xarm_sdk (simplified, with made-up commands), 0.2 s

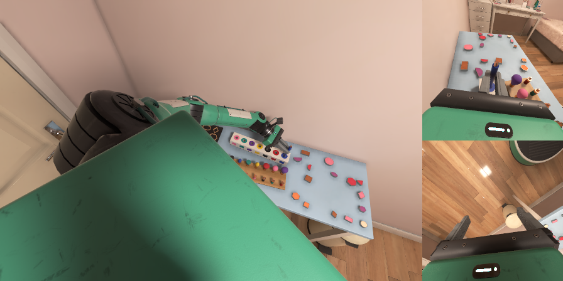R 409 -560 254, 0 0 -100, 0 100 0, 110. L 657 176 95, 27 -87 -42, -96 -30 0, 12. Base. Head 52 57. Camera 98 54 863, 33 43 -84, 79 -62 0
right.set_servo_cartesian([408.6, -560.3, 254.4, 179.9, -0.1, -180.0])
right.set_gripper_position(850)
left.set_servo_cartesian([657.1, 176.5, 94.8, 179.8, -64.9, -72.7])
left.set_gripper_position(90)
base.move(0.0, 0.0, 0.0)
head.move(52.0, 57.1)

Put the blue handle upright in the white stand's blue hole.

right.set_servo_cartesian([408.5, -560.1, 254.5, 179.9, -0.1, -180.0])
left.set_servo_cartesian([657.3, 176.1, 76.3, 180.8, -64.6, -73.5])
left.set_gripper_position(0)
